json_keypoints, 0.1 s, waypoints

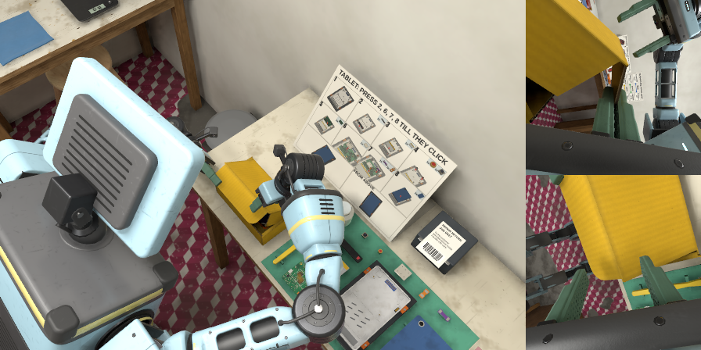R 500 -79 177, -25 30 -92, 94 -13 -30, 62. L 456 72 132, -2 -100 0, -38 1 92, 2. Base. Camera 146 -500 1261, 32 39 -86, 77 -64 0
{"right": {"points": [530.7, -115.0, 287.1, 461.8, -73.1, 189.3, 538.7, -84.1, 164.4]}, "left": {"points": [458.3, 191.5, 132.1, 451.5, 71.6, 142.3, 460.0, 71.5, 121.7]}, "base": [0.0, 0.0, 0.000]}

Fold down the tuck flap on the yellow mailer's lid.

{"right": {"points": [540.2, -56.4, 283.7, 465.3, -21.4, 187.6, 542.2, -26.1, 160.7]}, "left": {"points": [464.1, 191.2, 121.2, 455.8, 71.3, 129.3, 468.6, 71.1, 113.4]}, "base": [0.1, -0.3, 0.000]}
